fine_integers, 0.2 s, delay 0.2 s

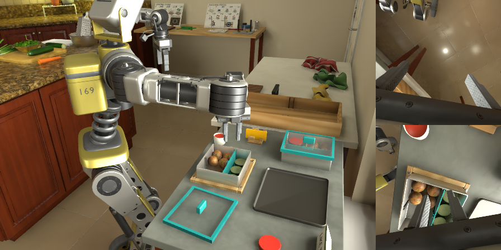R 387 -197 99, -1 0 -100, 98 -20 -1, 34. L 274 296 250, 0 0 -100, 0 100 0, 110. Base. Camera -46 -1061 637, 27 85 -45, 95 -32 -4
38709,-19717,9914,-24356,-19802,96,3386,27353,29595,24979,2,31411,16,11000,0,0,0

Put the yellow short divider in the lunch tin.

46724,-15080,9909,-18379,-25504,-13,3386,27376,29590,24975,0,31414,1,11000,-30,-6,1
